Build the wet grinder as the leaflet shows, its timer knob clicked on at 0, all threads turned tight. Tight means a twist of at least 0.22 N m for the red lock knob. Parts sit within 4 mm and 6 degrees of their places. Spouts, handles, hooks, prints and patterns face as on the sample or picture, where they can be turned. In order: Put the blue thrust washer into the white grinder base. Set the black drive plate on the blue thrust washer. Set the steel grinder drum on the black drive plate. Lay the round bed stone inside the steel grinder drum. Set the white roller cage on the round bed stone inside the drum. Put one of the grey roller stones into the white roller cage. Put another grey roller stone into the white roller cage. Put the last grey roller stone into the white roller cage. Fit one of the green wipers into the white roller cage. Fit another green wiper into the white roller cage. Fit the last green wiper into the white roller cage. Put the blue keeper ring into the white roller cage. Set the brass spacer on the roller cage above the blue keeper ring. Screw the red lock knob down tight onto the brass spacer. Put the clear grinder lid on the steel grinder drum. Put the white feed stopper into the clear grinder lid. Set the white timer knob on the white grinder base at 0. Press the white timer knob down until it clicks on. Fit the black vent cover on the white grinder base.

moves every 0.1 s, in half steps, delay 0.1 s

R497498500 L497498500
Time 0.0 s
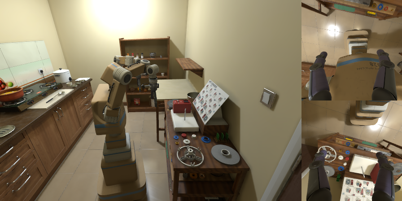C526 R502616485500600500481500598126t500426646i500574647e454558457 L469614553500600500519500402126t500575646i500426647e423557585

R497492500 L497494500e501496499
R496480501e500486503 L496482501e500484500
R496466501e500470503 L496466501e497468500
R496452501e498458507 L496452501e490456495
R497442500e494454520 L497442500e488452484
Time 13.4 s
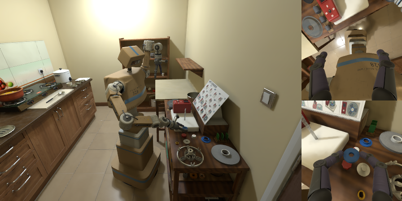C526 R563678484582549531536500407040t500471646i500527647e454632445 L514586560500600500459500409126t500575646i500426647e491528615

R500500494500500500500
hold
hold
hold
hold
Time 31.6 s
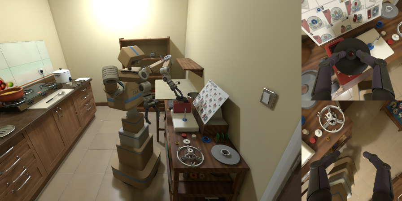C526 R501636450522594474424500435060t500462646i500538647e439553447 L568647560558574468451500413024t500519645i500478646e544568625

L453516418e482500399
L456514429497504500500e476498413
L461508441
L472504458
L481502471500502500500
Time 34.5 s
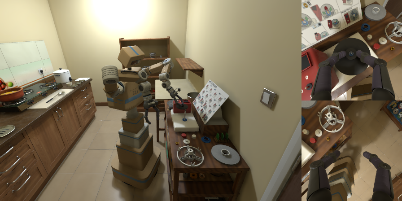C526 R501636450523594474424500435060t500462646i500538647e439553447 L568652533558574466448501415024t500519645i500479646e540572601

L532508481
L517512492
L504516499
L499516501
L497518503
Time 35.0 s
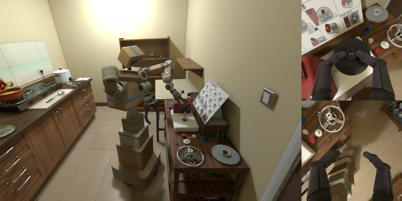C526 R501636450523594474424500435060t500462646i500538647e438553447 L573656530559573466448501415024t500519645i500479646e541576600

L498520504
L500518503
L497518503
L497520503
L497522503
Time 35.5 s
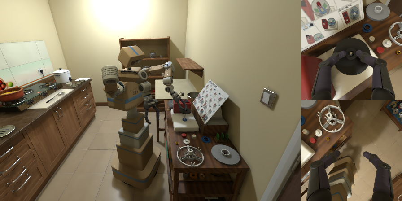C526 R501636450523594474424500435060t500462646i500538647e439553447 L573661530559573465448501415024t500519645i500479646e542580599

L498534504
L498546504
L499556501
L499558501
L497554503
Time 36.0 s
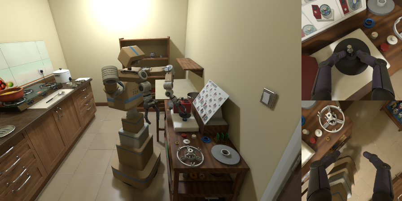C526 R501636450523594474424500435060t500462646i500538647e439553447 L573674530559573466448501414024t500519645i500478646e543589597

L498550504
L498536504
L498522504
L497510503
hold
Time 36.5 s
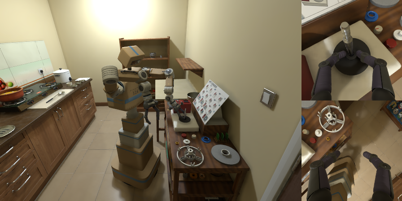C526 R501636450523594474424500435060t500462646i500538647e438553447 L573684530559573465448501414024t500519645i500478646e543596596

hold
Lt500473487i500543475
Lt500490497i500517495
Lt500501500i500499500
Lt500503500i500497500
L500498503t500504500i500496500
Lt500511500i500491500
hold
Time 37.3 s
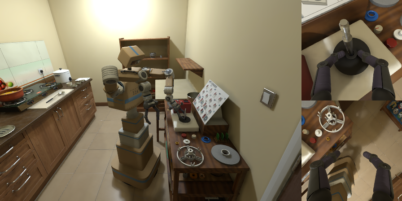C526 R501636450523594474424500435060t500462646i500538647e439553447 L573684530558573465448501415037t500526645i500473646e543596596

Li500495500
Lt500502500
Lt500501501
hold
L499494501
L499492501
hold
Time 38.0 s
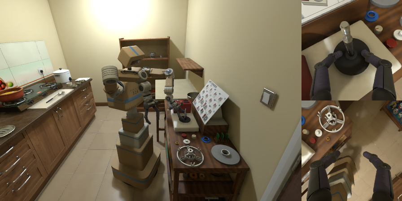C526 R501636450523594474424500435060t500462646i500538647e439553447 L573683530559573465448501415049t500533646i500468646e543596596

hold
L498498504
hold
L498494504
L497476503
L496452507
L484428523e501442516
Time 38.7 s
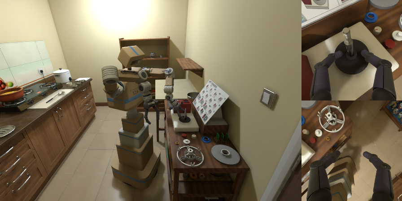C526 R501636450523594474424500435060t500462646i500538647e439553447 L573679530559573465448501415049t500533646i500468646e543592597

L471412546501498499500
L473404568501496499500
L484406586500494500500
L511418599501492501500
L534434610501490501500
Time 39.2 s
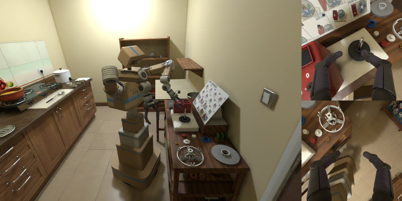C526 R501636450523594474424500435060t500462646i500538647e439553447 L569656548560573467451501413049t500533646i500468646e544573611

L552456615501486501500
L564474616501484501500
L569488613501482501500e500504609
L574498612501480501500
L571504609501478501500
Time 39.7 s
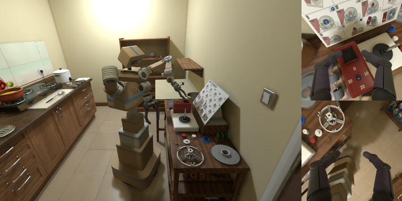C526 R501636450523594474424500435060t500462646i500538647e438553447 L586650578563574476464501407049t500533646i500468646e545572641

L572510610501474501500
L570514610500474500500
L568516609500474500500
L567518607500472500500e490540553
L565522609500470500500e491538541
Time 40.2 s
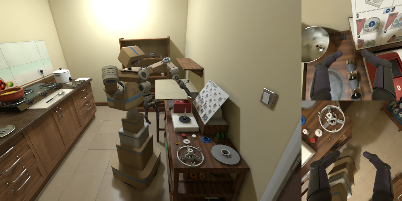C526 R501636450523594474424500435060t500462646i500538647e438553447 L604654607565575491486501401049t500533646i500468646e542581661

L567524610499470501500e492532532
L567526610499472501500e496526520
L566530606500472500500e500530511
L566532600500474500500e504534502
L563534591500476500500e513534488
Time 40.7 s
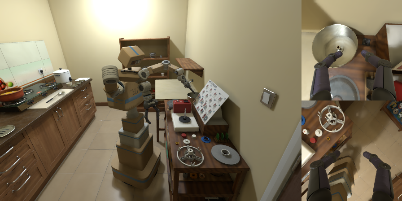C526 R501636450523594474424500435060t500462646i500538647e438553447 L622663636564577508512500401049t500533646i500468646e541589667

L558534583500480500500
L543526558501486499500
L527516535500492497500
L512506513
hold
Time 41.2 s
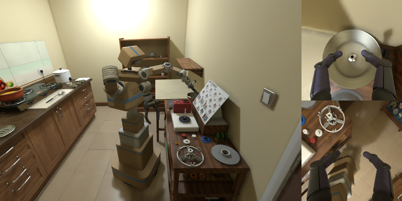C526 R501636450522594474424500435060t500462646i500538647e438553447 L633670651562577515523500403049t500533646i500468646e543594663

hold
hold
hold
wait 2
L496496496
hold
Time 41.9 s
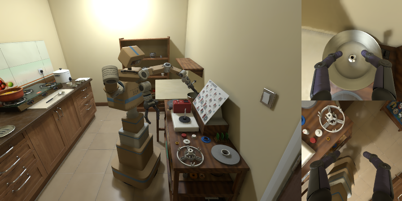C526 R501636450522594474424500435060t500462646i500538647e438553447 L633670651563576515523500403049t500533646i500468646e543594663

L496496496
hold
hold
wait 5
L496496501
hold
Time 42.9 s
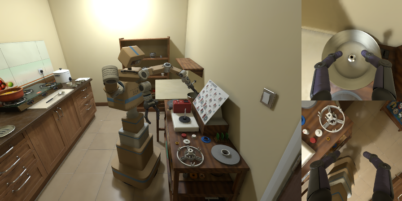C526 R501636450522594474424500435060t500462646i500538647e438553447 L632670650563576515523500403049t500533646i500468646e543594663

hold
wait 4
L499512501t500496499i500505499
L499530501t500483495i500524493
L499546501501498501500t500494499i500509499
L497554500t500481494i500526491
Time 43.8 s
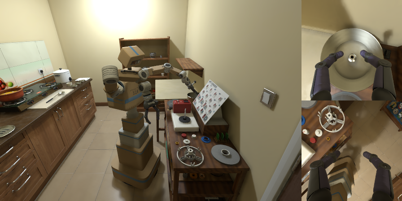C526 R501636450523594474424500435060t500462646i500538647e438553447 L633674650563577515523500403025t500523644i500481643e544597662

L496560501t500507503i500489504
L496558501i500487504
L497554503
L497544500
L497532500t500501500
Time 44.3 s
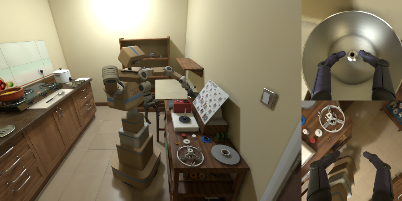C526 R501636450523594474424500435060t500462646i500538647e438553447 L633690651562577516524501403038t500528646i500474646e546606657

L496520498
L496508498
hold
hold
hold
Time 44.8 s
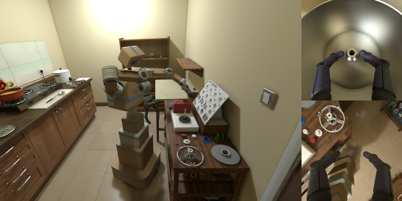C526 R501636450522594474424500435060t500462646i500538647e438553447 L633695651562577516524500403039t500529646i500473646e546608656

Lt500495500i500505500
hold
Lt500495500i500505500
Lt500495500i500505500
Lt500495500i500505500
Lt500495500i500505500
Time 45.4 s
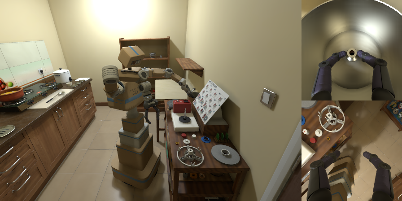C526 R501636450522594474424500435060t500462646i500538647e438553447 L633695651562577516524500403024t500520646i500480646e546608656

Lt500495500i500505500
Lt500500499i500505500
Lt500482492i500525488
Lt500465480i500546468
Lt500455467i500555447
Li500554449
Li500555448
Lt500457469
hold
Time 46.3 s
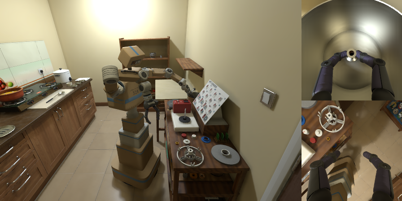C526 R501636450522594474424500435060t500462646i500538647e438553447 L633695651562577516524501403016t500516645i500484646e546608656

hold
L494478497
L489460494
L475436482499502499500
L457418469
L446410460500504500500
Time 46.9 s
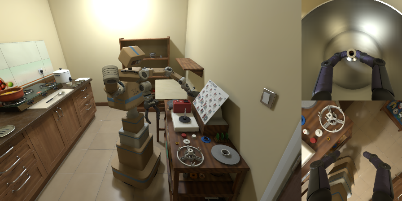C526 R501636450522594474424500435060t500462646i500538647e438553447 L629688649562577515523500403016t500516645i500484646e544601662

L442408455500506500500
L441414454500506500500
L440412450500506500500e490454510
L438414448500506500500
L437416447500508500500
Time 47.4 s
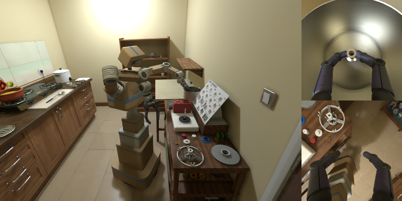C526 R501636450522594474424500435060t500462646i500538647e438553447 L615667637563577512518500402016t500516645i500484646e539590669

L436422442500510500500
L437426438500510500500
L439428434501512501500e507444463
L440430430501514501500e503426453
L442436426501516499500e499422446
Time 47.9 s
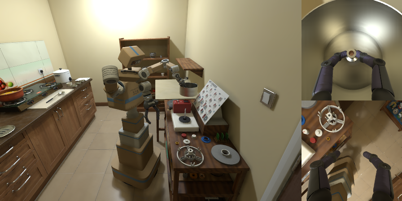C526 R501636450522594474424500435060t500462646i500538647e438553447 L599649621564577505509500400016t500516645i500484646e539577664

L441444421500516500500e496428443
L446454416501518501500e497434435
L451460406501520501500e496438428
L460470404500522500500e498458428
L465478398500524500500e503474429
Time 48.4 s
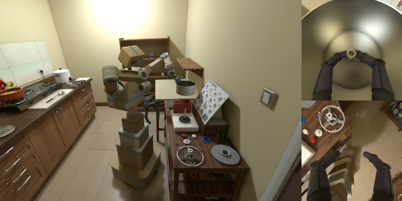C526 R501636450522594474424500435060t500462646i500538647e439553447 L586638599564577496492501400016t500516645i500484646e538561648

L471488396500524500500e507486425
L477494399500522500500e507494428
L480498396499524501500t500458470i500556447e507502428
L478500397499524501500e505506432
L480502399499522499500
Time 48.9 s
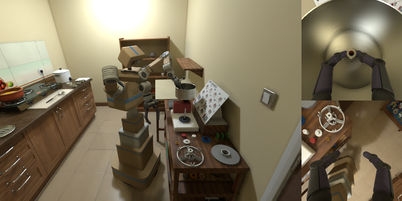C526 R501636450522594474424500435060t500462646i500538647e439553447 L581638571561578483472501404016t500516645i500484646e540559628

L480506399499522499500
L478508397499522499500
L477510402499520499500
L477512404499516499500
L478512414497514500500
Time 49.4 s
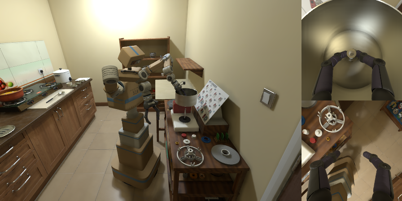C526 R501636450522594474424500435060t500462646i500538647e438553447 L576642543557577472454501411016t500516645i500484646e540564609

L483508434497510500500
L487502460499506499500
L492496483
L496494498
hold
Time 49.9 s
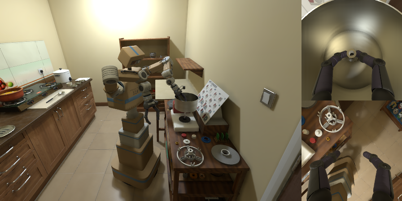C526 R501636450523594474424500435060t500462646i500538647e438553447 L573645530555577468449501414016t500516645i500484646e538567601

hold
hold
hold
L500492506
hold
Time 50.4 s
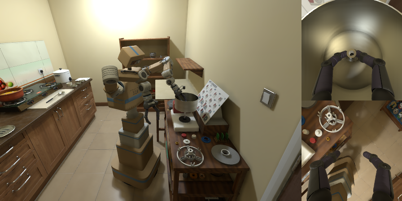C526 R501636450523594474424500435060t500462646i500538647e438553447 L573645530555577468449501414016t500516645i500484646e538567601

L498494507
hold
hold
Lt500458471i500556446
hold
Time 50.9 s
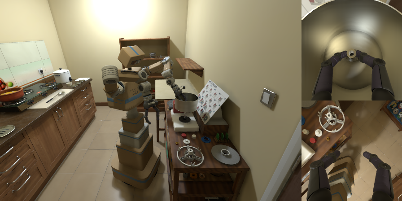C526 R501636450523594474424500435060t500462646i500538647e438553447 L573645530555577468449501414016t500516645i500484646e538567602

hold
hold
hold
L499502501
L497512500
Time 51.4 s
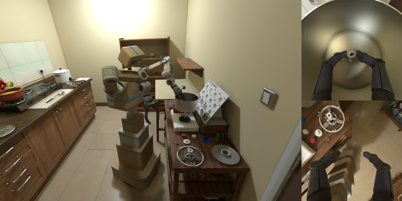C526 R501636450523594474424500435060t500462646i500538647e438553447 L574645530555577468449501414016t500516645i500484646e538568601

L497516503
L497514503500502500500
L498512504
L498512504
L496510504
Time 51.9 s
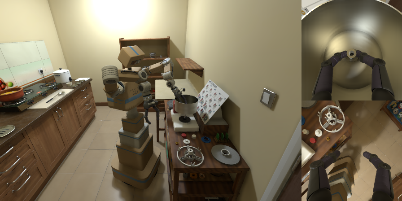C526 R501636450523594474424500435060t500462646i500538647e438553447 L574651530555577468448501414016t500516645i500484646e540571600

L496512504
L497512503
L497512503
L497514503
L497518506
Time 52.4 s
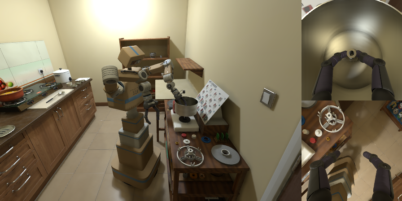C526 R501636450523594474424500435060t500462646i500538647e438553447 L574656530555577468448501415016t500516645i500484646e540574599

L497528506
L497538503
L497546503
L498548504
L497546503
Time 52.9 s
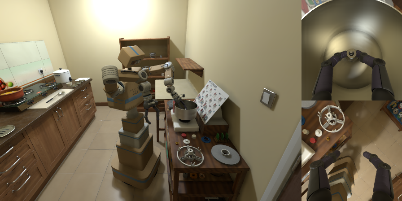C526 R501636450523594474424500435060t500462646i500538647e438553447 L574667530555577468448501414016t500516645i500484646e542583597

L497540506
L496526504
L496516504
L497502503i500555445
hold
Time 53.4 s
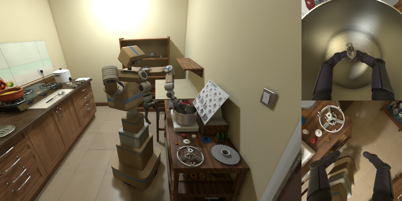C526 R501636450523594474424500435060t500462646i500538647e438553447 L574676530555577468448501414016t500516645i500484646e542588596

hold
L500496503t500467481i500548463
Lt500488495i500520491
L498494504t500501500i500499500
L497492503t500503500i500497500
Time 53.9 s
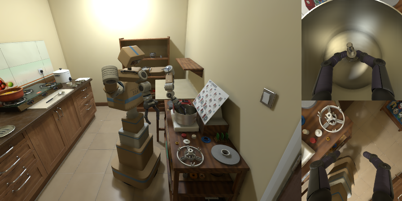C526 R501636450523594474424500435060t500462646i500538647e438553447 L574676530555577468448501414019t500518645i500483646e542588596

Lt500504500i500496500
Lt500509500i500491500
Lt500507500
hold
L498494504t500501501i500498500
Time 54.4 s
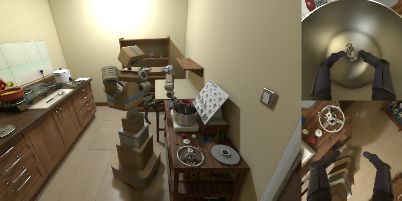C526 R501636450523594474424500435060t500462646i500538647e439553447 L574676530555577468448501415037t500527645i500473646e542588596

L498476504
L500454503
L499428501
L497408506500498500500
L498402521503494503500
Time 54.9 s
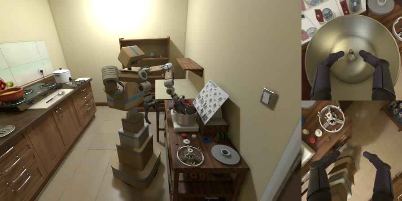C526 R501636450523594474424500435060t500462646i500538647e439553447 L573662530555577468448501414038t500527646i500473646e541579599

L500408541504488507500
L498424568504482510500e491440541
L494444590507478513500e495450551
L492462603508474514500
L492470609507474516500
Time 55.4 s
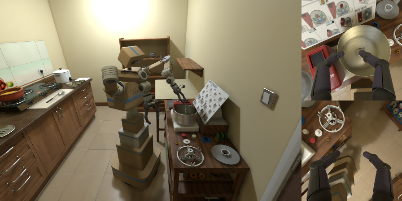C526 R501636450523594474424500435060t500462646i500538647e439553447 L572645548552583479463500407038t500527646i500473646e540564611

L495478609507474516500e499470566
L496482610505474517500e492466568
L496482613504474516500e490470572
L496482613504474516500e486472576
L496482610504476516500e484480577
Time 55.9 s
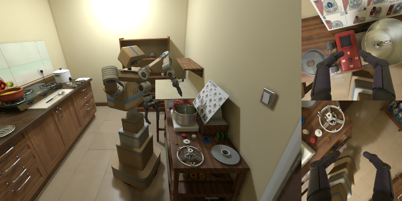C526 R501636450523594474424500435060t500462646i500538647e439553447 L571640576544590492484500401038t500527646i500473646e538556631

L496482610502478514500e484492583
L498484606501480513500e487502583
L496486599502484511500
L496488575501488507500
L497490549501492504500
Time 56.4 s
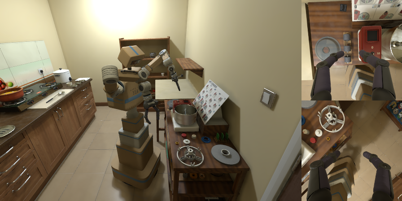C526 R501636450523594474424500435060t500462646i500538647e439553447 L570636602535594499500499400038t500527646i500473646e533556652

L498494524
L497496508
hold
hold
hold
hold
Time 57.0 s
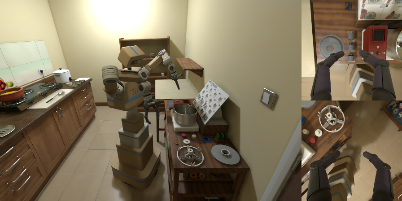C526 R501636450523594474424500435060t500462646i500538647e439553447 L570636605534594500501500400038t500527646i500473646e533556654

L497498500
L499498499
hold
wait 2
B500499502
B499495508
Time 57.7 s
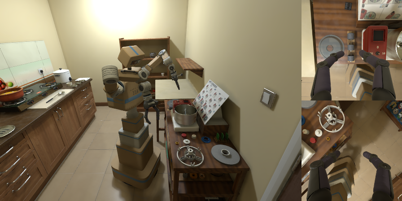C526 R501636450523594474424500434060t500462646i500538647e439553447 L570636605534594500502500400038t500527646i500473646e533556654

B498490518
B497484528
B496479537
B495473545
B495469553
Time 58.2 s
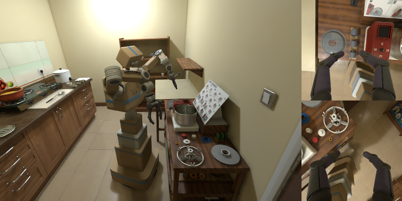C526 R509636449525594477432500427060t500462646i500538647e447553439 L560636611534594504513499401038t500527646i500473646e517556656

B494465560
B494460568
B494458573
B494455578
B493453580
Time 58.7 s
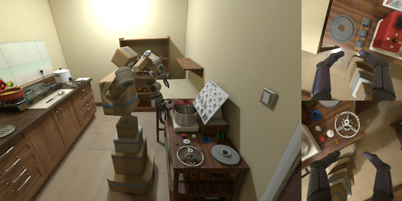C526 R526636451530594484453500412060t500462646i500538647e469553426 L535636620532594512537499407038t500527646i500473646e483556653

B493452582
B493451584
B493451584
B493450584
B493453580
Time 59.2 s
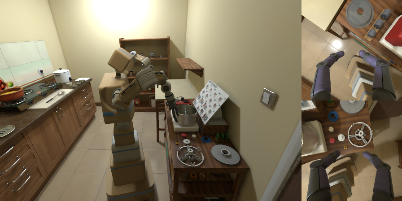C526 R545636458534594494481500402060t500462646i500538647e499553417 L504636622527594521563499422038t500527646i500473646e444557638

B494455577
B494458573
B494461566
B494465560
B495469553
